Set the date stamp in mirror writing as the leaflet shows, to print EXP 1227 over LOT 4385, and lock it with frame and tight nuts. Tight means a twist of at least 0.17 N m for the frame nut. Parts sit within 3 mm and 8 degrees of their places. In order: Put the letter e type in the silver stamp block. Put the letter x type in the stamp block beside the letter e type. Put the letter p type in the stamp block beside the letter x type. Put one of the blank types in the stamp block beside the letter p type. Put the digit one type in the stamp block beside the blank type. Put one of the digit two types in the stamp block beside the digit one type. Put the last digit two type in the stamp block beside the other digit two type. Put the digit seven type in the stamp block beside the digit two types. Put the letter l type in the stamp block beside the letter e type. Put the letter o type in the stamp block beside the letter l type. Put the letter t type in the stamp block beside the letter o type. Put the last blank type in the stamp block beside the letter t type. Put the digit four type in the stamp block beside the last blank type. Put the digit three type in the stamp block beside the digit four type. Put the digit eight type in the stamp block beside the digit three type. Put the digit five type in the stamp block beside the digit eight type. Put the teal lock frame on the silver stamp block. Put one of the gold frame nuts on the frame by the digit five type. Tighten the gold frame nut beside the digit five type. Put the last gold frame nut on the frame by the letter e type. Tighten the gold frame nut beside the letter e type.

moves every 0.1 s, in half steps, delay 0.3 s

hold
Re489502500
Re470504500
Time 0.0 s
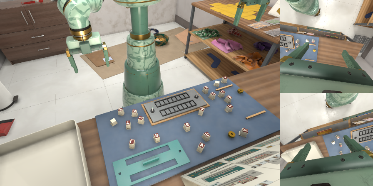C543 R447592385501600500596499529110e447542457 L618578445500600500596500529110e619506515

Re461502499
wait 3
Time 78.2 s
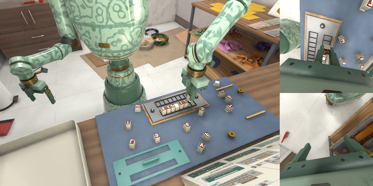C543 R365650399501600500598499478110e394602465 L546630377500600500535500406019e587534419

L499520503
L501514502
L500510500
hold
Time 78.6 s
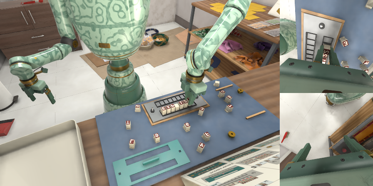C543 R365651399501600500598499478110e394602465 L546637377500600500535501406019e586537417

hold
hold
L498498501500500500510
hold
hold
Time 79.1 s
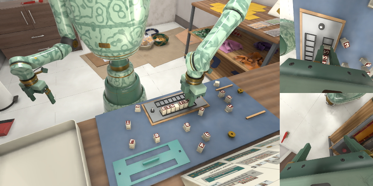C543 R365650399501600500598499478110e394602465 L546639377500600501535501406019e585538416

hold
L500494500
L500484500
L500472500
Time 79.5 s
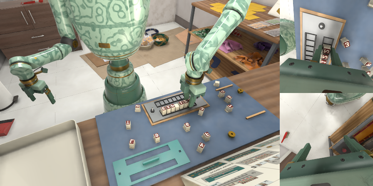C543 R365651399501600500598499478110e394602465 L546638377500600501535501406029e585538416

L501464502
L508466499500506500500
L518476496500518500500
L538486493500540500503
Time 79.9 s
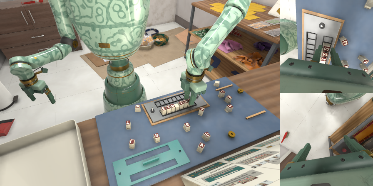C543 R365651399501600500598499478110e394602465 L546634377500600500535500406029e586537417

L562490489500568500500
L579492485500586500500
L586496485500594500500
L587500482500598500500
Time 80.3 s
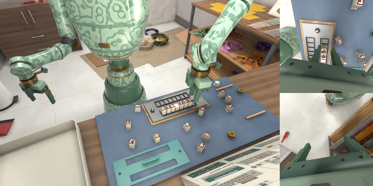C543 R365651399501600500598499478110e394602465 L551630376500600500515500401032e587533420

L589504481500598500500
L587506482500596500503
L583510483500594500500
L569512486498580501500
